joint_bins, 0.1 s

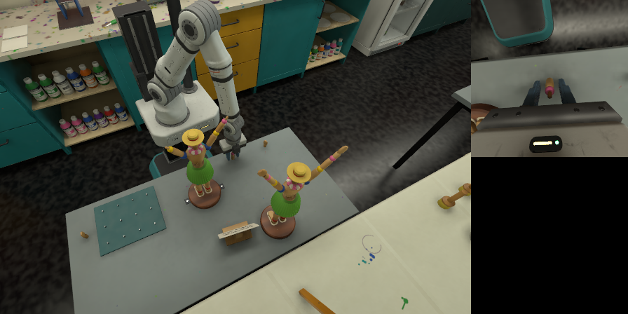R joints -27 30 138 2 12 30, 364 159 745, -1 0 -100, 9 100 0, 37. Torso joints 425. Base. Camera 924 -171 1662, -49 30 -82, 51 86 1

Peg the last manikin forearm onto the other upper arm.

128 128 128 128 128 128 85 128 128 128 128
